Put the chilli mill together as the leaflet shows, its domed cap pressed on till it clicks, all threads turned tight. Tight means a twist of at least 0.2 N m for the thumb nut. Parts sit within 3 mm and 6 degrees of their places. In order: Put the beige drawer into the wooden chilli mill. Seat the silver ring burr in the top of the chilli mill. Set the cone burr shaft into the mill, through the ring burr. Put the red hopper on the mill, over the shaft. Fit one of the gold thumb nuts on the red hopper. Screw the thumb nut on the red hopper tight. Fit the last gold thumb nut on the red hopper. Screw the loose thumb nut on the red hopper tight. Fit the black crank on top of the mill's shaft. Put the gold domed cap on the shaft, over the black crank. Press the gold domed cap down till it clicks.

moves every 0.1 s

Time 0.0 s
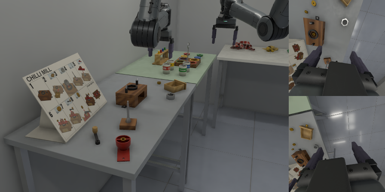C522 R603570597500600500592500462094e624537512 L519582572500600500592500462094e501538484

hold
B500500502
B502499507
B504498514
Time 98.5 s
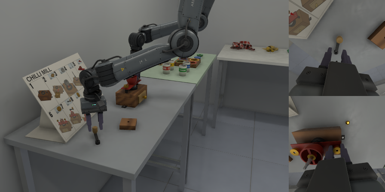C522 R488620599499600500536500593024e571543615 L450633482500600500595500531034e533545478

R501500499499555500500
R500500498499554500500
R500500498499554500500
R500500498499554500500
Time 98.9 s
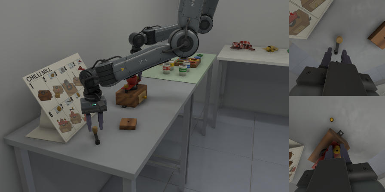C522 R488620599499600501589500545024e576545608 L450633482500600500595500531034e533545478

R500500498499554500500
R500500498499554500500
R500500498499554500500
R500500498499554500500
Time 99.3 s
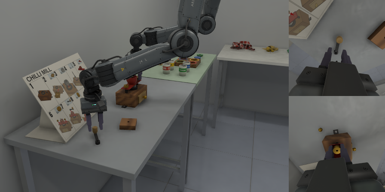C522 R489620599500600500590500455024e577545602 L450633482500600500595500531034e533545478

R500500498499554500500e499499490
R500500498500554500500
R499500499500555500500
R499500499499551500510
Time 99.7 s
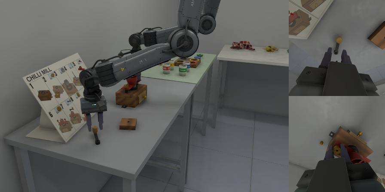C522 R489620599500600500527500404024e576545597 L450633482500600500595500531034e533545478

R499500499500534500509
R499500499500516500500
hold
hold
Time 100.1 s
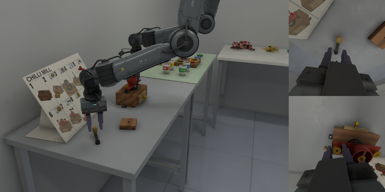C522 R489620599500600500494500400034e574544594 L450633482500600500595500531034e533545478

R500499500
hold
R500500500
hold
hold
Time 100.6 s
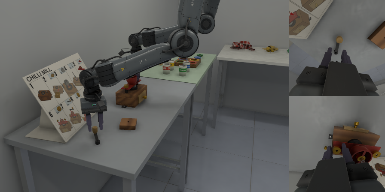C522 R489620599500600500495500400033e574544594 L450633482500600500595500531034e533545478

R499500500500476500500
R500500500500452501500
R501500501500444501500
R501500500500444500500
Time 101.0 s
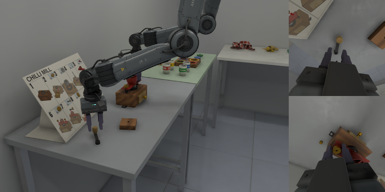C522 R489620599499600500550500413033e577545598 L450633482500600500595500531034e533545478

R499500500500444500500
R499500500500443500500
R500500500500443500500e500500515
R500500500500444500500
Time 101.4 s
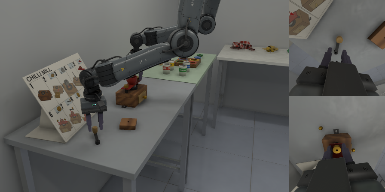C522 R488620599500600500598500482033e577545604 L450633481500600500595500531034e533545478

R500500501500444500500
R500500500500444500500
R500500500500444500500
R499499500499443500500e488496516
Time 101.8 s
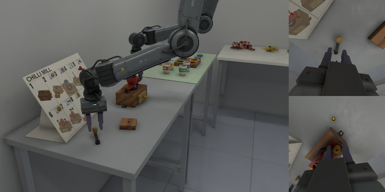C522 R488620599499600500578500563033e574544610 L450633482500600500595500531034e533545478

R500500499500443500500
R500500500500444500500
R500500500500444500500
R500500500500444500500
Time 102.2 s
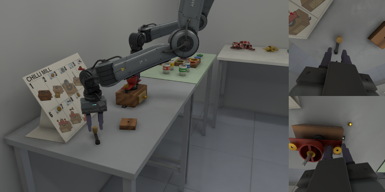C522 R488620599499600500502500600033e568542618 L450633481500600500595500531034e533546478

R500500500500444499500
R500500500500444499500
R500500501500444500500
R500500501500444500500
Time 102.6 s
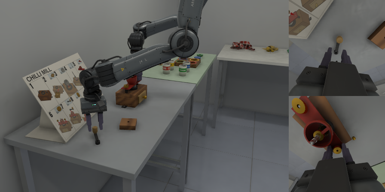C522 R488620599499600500425499566033e560536627 L450633482500600500595500531034e533546478

R500500500500443500500
R499499499500443500500
R500500500500444500500
R500500500500444500500
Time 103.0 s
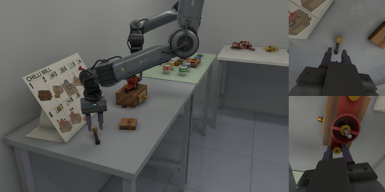C522 R488620599499600500401499486033e553530634 L450633482500600500595500531034e533546478

R500500500500444500500
R500500500500447500467
R500500500500464500500
R500500500500484500500
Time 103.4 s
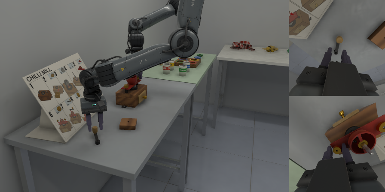C522 R488620599500600500436500423033e547524637 L450633482500600500595500531034e533546478

R500500499500495500500
hold
hold
hold
hold
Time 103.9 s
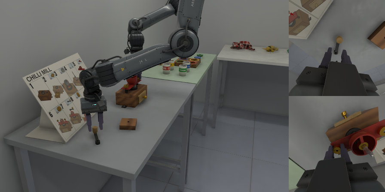C522 R489620599500600500439500420024e547524638 L450633482500600500595500531034e533546478

R500500499500524500500
R500500499500549500500
R500500499499558500500
R500500499499558500500
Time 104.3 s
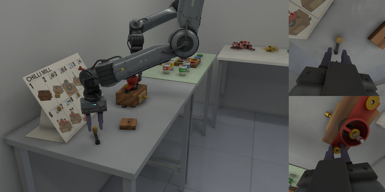C522 R488620599499600500403499477024e551528635 L450633482500600500595500531034e533546478

R500500499500558500500
R500500499499558500500
R500500499499559500500
R500500499499559500500
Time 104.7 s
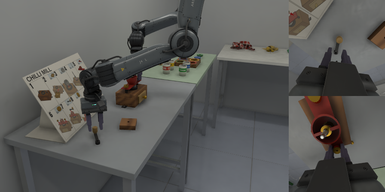C522 R488620599499600500420499560024e558534629 L450633482500600500595500531034e533546478

R500499499499558500500
R500499499499558500500
R500499499499559500500
R500500499499558500500
